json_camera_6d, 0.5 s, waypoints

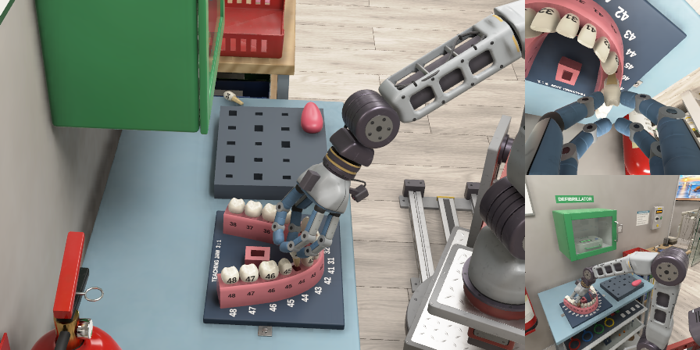R 48 114 1475, -50 81 30, 48 55 -69, 16, tips 18 -16 147, 18 16 146, -18 10 145, -18 -9 145. Base. Camera 1100, 3 -80 -60
{"arm": {"position": [0.048, 0.114, 1.475], "rotation": [0.723, 0.198, 0.662, 0.479, 0.546, -0.687], "gripper": 0.016, "thumb": [0.018, -0.016, 0.147], "index": [0.018, 0.016, 0.146], "middle": [-0.018, 0.010, 0.145], "ring": [-0.018, -0.009, 0.145]}, "base": [0.000, 0.000, 0.000]}

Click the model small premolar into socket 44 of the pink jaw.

{"arm": {"position": [0.047, 0.133, 1.489], "rotation": [0.730, 0.190, 0.657, 0.476, 0.548, -0.688], "gripper": 0.001, "thumb": [0.018, -0.014, 0.146], "index": [0.018, 0.012, 0.145], "middle": [-0.018, 0.010, 0.145], "ring": [-0.018, -0.009, 0.145]}, "base": [0.000, 0.000, 0.000]}
